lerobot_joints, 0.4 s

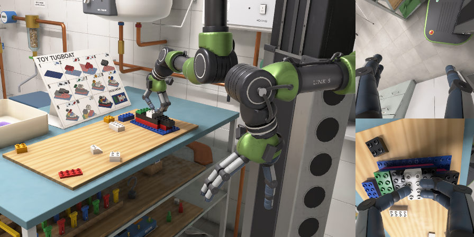R joints 84 -17 107 21 -54 147, 146 -547 74, 1 -1 -100, -53 85 -1, 15, tips 0 -15 127, 12 17 130, -12 17 130. L joints 1 -50 136 0 -109 -1, 147 224 139, 28 0 -96, -96 0 -28, 126, tips 0 75 145, 12 -74 147, -12 -74 147. Torso joints 724. Base. Camera 470 819 529, -28 -90 -32, -96 28 5
{"right_j1.pos": 84.0, "right_j2.pos": -17.2, "right_j3.pos": 106.5, "right_j4.pos": 20.8, "right_j5.pos": -53.5, "right_j6.pos": 147.0, "right_grip.pos": 12, "right_thumb_x.pos": 0.0, "right_thumb_y.pos": -15.3, "right_thumb_z.pos": 127.4, "right_index_x.pos": 11.5, "right_index_y.pos": 16.8, "right_index_z.pos": 129.8, "right_middle_x.pos": -11.5, "right_middle_y.pos": 16.7, "right_middle_z.pos": 129.8, "left_j1.pos": 0.8, "left_j2.pos": -50.3, "left_j3.pos": 135.8, "left_j4.pos": -0.4, "left_j5.pos": -109.4, "left_j6.pos": -0.9, "left_grip.pos": 100, "left_thumb_x.pos": 0.0, "left_thumb_y.pos": 75.2, "left_thumb_z.pos": 145.4, "left_index_x.pos": 11.5, "left_index_y.pos": -74.1, "left_index_z.pos": 146.5, "left_middle_x.pos": -11.5, "left_middle_y.pos": -74.1, "left_middle_z.pos": 146.5, "t1.pos": 724.4, "forward.pos": 0.0, "left.pos": 0.0, "turn_left.pos": 0.0}

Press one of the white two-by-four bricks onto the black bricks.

{"right_j1.pos": 83.9, "right_j2.pos": -17.3, "right_j3.pos": 107.2, "right_j4.pos": 20.3, "right_j5.pos": -54.6, "right_j6.pos": 147.6, "right_grip.pos": 13, "right_thumb_x.pos": 0.0, "right_thumb_y.pos": -16.5, "right_thumb_z.pos": 127.4, "right_index_x.pos": 11.5, "right_index_y.pos": 17.7, "right_index_z.pos": 129.8, "right_middle_x.pos": -11.5, "right_middle_y.pos": 17.6, "right_middle_z.pos": 129.8, "left_j1.pos": 0.8, "left_j2.pos": -50.3, "left_j3.pos": 136.1, "left_j4.pos": -0.4, "left_j5.pos": -109.6, "left_j6.pos": -0.9, "left_grip.pos": 100, "left_thumb_x.pos": 0.0, "left_thumb_y.pos": 75.2, "left_thumb_z.pos": 145.4, "left_index_x.pos": 11.5, "left_index_y.pos": -74.1, "left_index_z.pos": 146.5, "left_middle_x.pos": -11.5, "left_middle_y.pos": -74.1, "left_middle_z.pos": 146.5, "t1.pos": 723.5, "forward.pos": 0.0, "left.pos": -0.2, "turn_left.pos": 0.0}
